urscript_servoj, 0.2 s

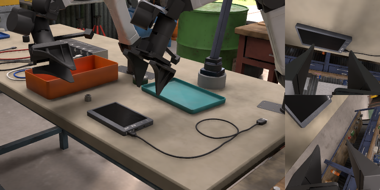R joints -7 26 88 43 40 33, 487 -206 129, 34 72 -60, 33 51 80, 58. L joints 54 23 87 46 109 40, 346 -40 84, 49 -11 -86, 17 99 -4, 75. Camera 1157 506 457, -76 -53 -38, -58 81 2
servoj([-0.1218, 0.4500, 1.5445, 0.7558, 0.7066, 0.5774]) # right
rq_move(58) # right
servoj([0.9356, 0.4038, 1.5148, 0.8052, 1.9038, 0.7056]) # left
rq_move(0) # left

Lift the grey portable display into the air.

servoj([-0.1248, 0.5548, 1.5372, 0.5835, 0.5756, 0.6766]) # right
servoj([1.0001, 0.4845, 1.4752, 0.7477, 1.9521, 0.7368]) # left
